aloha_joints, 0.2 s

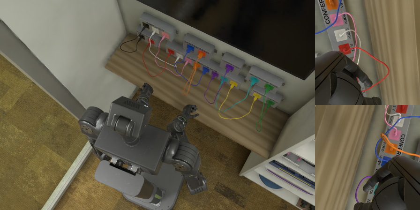R joints -15 20 -37 127 -48 -68 -5, 388 -169 971, 43 -69 -58, 85 53 0, 12, tips 12 22 105, 13 56 106, 5 37 62, -9 34 56, -18 33 50. L joints -20 0 -22 123 -47 -54 -24, 417 165 971, 43 70 -57, -85 53 1, 11, tips 13 -22 105, 13 -55 106, 5 -36 63, -8 -34 56, -18 -33 50. Torso joints 880. Base. Camera -117 -262 2504, 29 19 -94, 38 -92 -7
[-0.350, 0.004, -0.392, 2.142, -0.819, -0.935, -0.413, 0.14, 0.013, -0.022, 0.105, 0.013, -0.055, 0.106, 0.005, -0.036, 0.063, -0.008, -0.034, 0.056, -0.018, -0.033, 0.050, -0.266, 0.345, -0.644, 2.209, -0.832, -1.194, -0.081, 0.15, 0.012, 0.022, 0.105, 0.013, 0.056, 0.106, 0.005, 0.037, 0.062, -0.009, 0.034, 0.056, -0.018, 0.033, 0.050, 0.880, 0.000, 0.000, 0.000]

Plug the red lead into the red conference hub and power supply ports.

[-0.345, 0.005, -0.389, 2.135, -0.816, -0.932, -0.412, 0.14, 0.013, -0.022, 0.105, 0.013, -0.056, 0.106, 0.005, -0.037, 0.062, -0.008, -0.034, 0.056, -0.018, -0.033, 0.050, -0.262, 0.345, -0.642, 2.205, -0.828, -1.192, -0.082, 0.15, 0.013, 0.022, 0.105, 0.013, 0.057, 0.106, 0.006, 0.037, 0.062, -0.009, 0.034, 0.056, -0.018, 0.033, 0.050, 0.880, 0.000, 0.000, 0.000]
